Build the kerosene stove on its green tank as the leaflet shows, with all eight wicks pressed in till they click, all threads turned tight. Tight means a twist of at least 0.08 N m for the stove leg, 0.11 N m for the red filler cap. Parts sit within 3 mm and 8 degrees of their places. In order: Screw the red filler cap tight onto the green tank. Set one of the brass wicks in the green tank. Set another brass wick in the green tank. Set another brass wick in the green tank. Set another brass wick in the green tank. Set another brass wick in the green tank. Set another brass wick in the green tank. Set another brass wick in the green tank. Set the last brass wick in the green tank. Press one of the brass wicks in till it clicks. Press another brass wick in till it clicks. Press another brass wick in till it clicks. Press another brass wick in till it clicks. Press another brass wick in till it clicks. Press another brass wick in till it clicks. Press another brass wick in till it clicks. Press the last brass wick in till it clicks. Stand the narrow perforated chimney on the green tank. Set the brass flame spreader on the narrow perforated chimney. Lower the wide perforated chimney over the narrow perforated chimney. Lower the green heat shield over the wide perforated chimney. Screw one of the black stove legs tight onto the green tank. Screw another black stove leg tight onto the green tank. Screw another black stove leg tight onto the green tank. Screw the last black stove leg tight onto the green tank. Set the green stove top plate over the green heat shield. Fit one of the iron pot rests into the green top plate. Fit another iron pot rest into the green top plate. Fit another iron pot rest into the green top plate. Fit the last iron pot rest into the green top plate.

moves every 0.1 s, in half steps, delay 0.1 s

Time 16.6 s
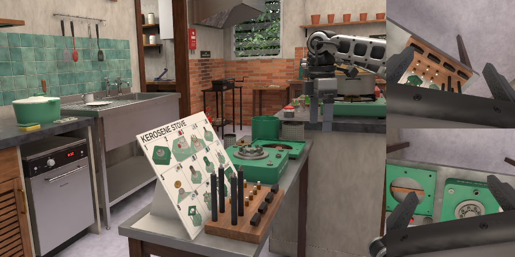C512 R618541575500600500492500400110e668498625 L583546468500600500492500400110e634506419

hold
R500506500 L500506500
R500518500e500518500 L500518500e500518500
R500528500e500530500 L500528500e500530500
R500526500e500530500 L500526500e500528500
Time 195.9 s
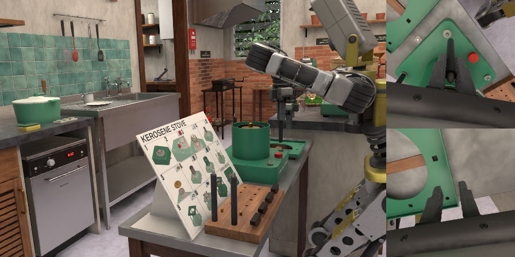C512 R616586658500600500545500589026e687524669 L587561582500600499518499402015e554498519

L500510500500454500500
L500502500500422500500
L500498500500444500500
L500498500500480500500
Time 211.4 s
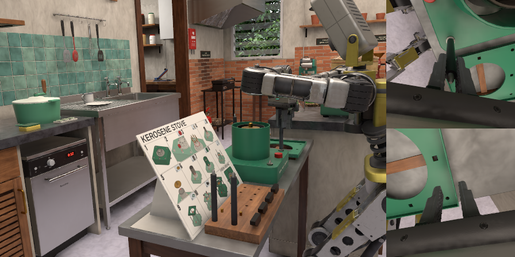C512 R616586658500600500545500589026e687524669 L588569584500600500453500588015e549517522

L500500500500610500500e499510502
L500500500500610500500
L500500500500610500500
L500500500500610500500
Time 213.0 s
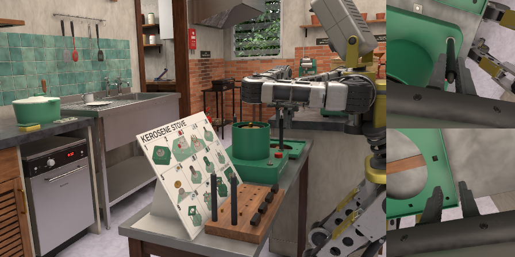C512 R616586658500600500545500589026e687525669 L588569584500600500591500459015e549524524

L500500500500392500500
L500500500500390500500
L500500500500390500500e501484498
L500500500500390500500
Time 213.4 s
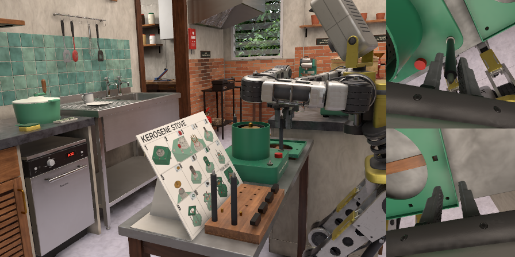C512 R616586658500600500545500589026e687525669 L588569584500600500594500533024e549523523

L500500500500390500500
L500500500500390500500
L500500500500390500500
L500500500500390500500e501486498
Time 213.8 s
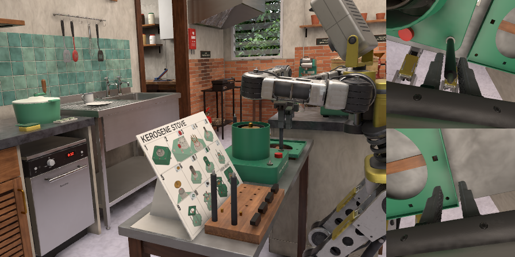C512 R616586658500600500545500589026e687525669 L588569584500600500529500596024e549520523

L500500500500392500500
L500500500500392500500
L501500498500390500500e503484499
L500498500500390500500
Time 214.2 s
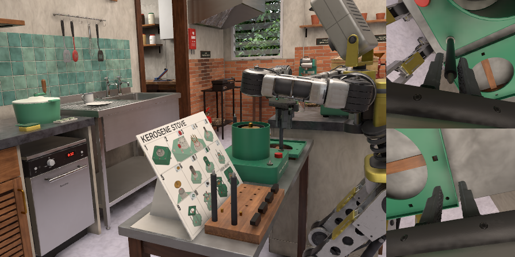C512 R616586658500600500545500589026e687524669 L588569584500600500448500586024e549518523

L500498500500390500500
L500500500500390500500
L500500500500390500500e503480497
L500500500501390498500
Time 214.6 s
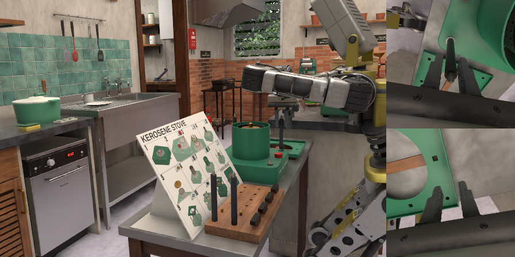C512 R616586658500600500545500589026e687524669 L588569584500600500402499519024e550515522

L500500500500392500500
L500500500498392499500e504480499
L500500500500390500500
L500500500500390500500
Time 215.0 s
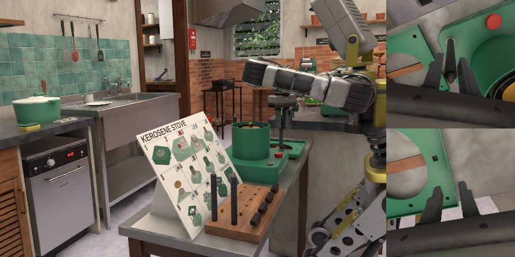C512 R616586658500600500545500589026e687524669 L588569584500600500420500440024e551510522

L500500500500390500500
L500500500500390500500e507476498
L500500500500390500500
L500500500502392501500
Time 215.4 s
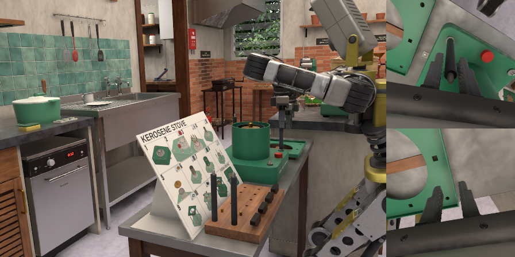C512 R616586658500600500545500589026e687524669 L588569584500600500491500400024e552506522

L500500500500392500500
L500500500500406500476e509476499
L500500500500482500500
L500500500500566500500
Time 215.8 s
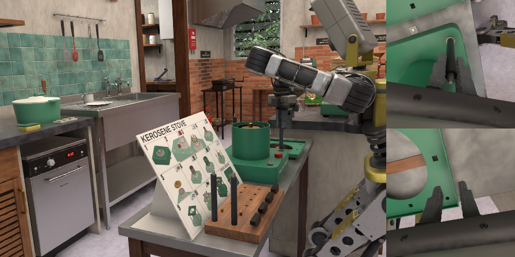C512 R616586658500600500545500589026e687524669 L588569584500600500557500418015e553501522

L500500500500604500500
L500500500500610500500
L500500500501610498500e494518500
L500500500501608498500
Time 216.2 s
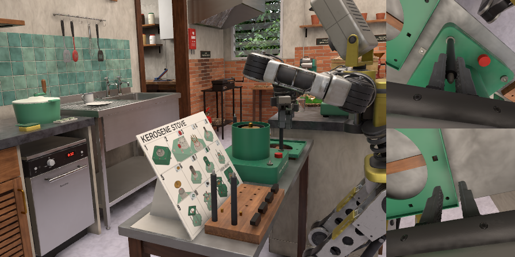C512 R616586658500600500545500589026e687524669 L588569584500600500484500401015e552506522

L500500500500608500500
L500500500500610500500
L500500500500610500500
L500500500500610500500e497514501
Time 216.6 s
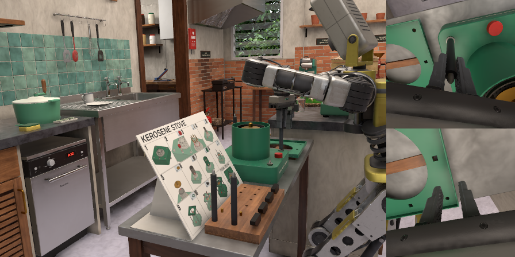C512 R616586658500600500545500589026e687524669 L588569584500600500416500445015e551510522

L500500500500610500500
L500500500500610500500
L500500500500610500500
L500500500500610500500
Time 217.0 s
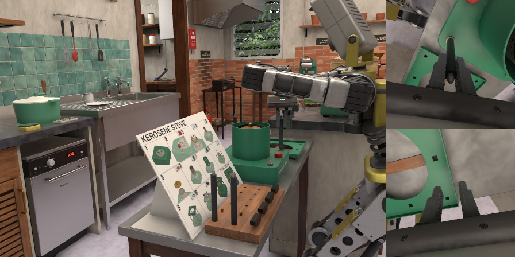C512 R616586658500600500545500589026e687524669 L588569584500600500401500515015e550514522

L500500500500610500500e499508502
L500500500500610500500
L500500500500608500500
L500500500500608500500
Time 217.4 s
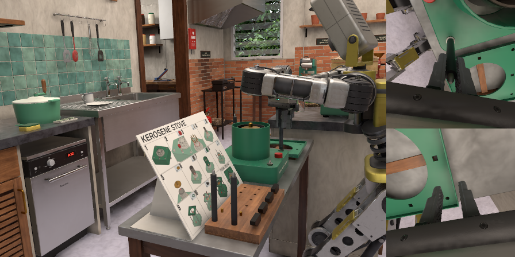C512 R616586658500600500545500589026e687524669 L588569584500600500454500589015e549517522

L500500500500610500500
L500500500500610500500e499508502
L500500500500610500500
L500500500500610500500
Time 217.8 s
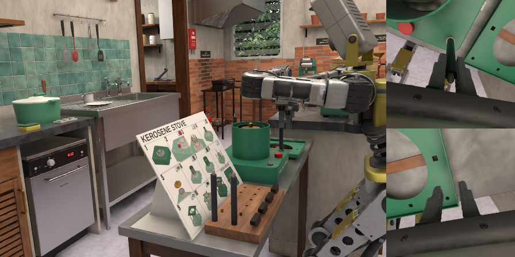C512 R616586658500600500545500589026e687524669 L588569584500600500535500594015e549520523

L500500500500610500500
L500500500500610500500
L500500500500610500500e500502500
L500500500500610500500
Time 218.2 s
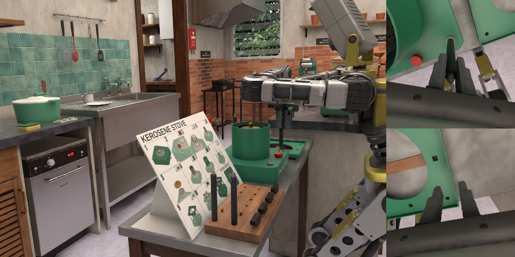C512 R616586658500600500545500589026e687524669 L588569584500600500593500537015e549523524

L500500500500610500500
L500500500500602500500
L500500500500562500500
L500500500500522500500
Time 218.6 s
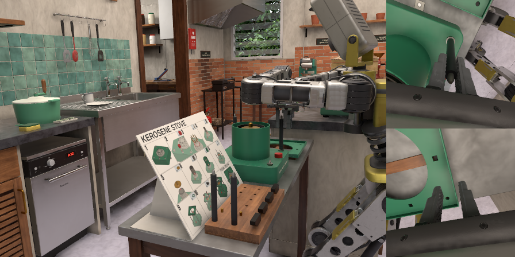C512 R616586658500600500545500589026e687524669 L588569584500600500593500462015e549525524

hold
hold
L500500500500452500510
L500500500500406500509e501486498
